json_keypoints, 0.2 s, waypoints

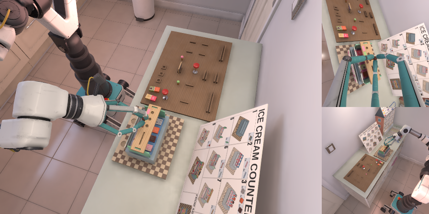R 598 -326 1049, 56 44 -71, 75 -62 21, 9, tips 0 -11 199, 9 5 199, -10 5 199. Base. Camera 776 -541 1615, -22 43 -88, 92 40 -4
{"arm": {"points": [531.1, -378.2, 1134.2, 587.0, -316.6, 1046.5, 608.8, -334.6, 1052.4], "thumb": [0.0, -11.0, 198.8], "index": [8.9, 5.1, 199.3], "middle": [-10.1, 5.2, 199.3]}, "base": [0.0, 0.0, 0.000]}

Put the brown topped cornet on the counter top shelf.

{"arm": {"points": [533.1, -383.1, 1118.3, 594.9, -322.3, 1034.7, 610.6, -332.9, 1041.0], "thumb": [0.0, -6.1, 196.6], "index": [2.9, 0.1, 196.3], "middle": [-1.1, 1.2, 195.3]}}
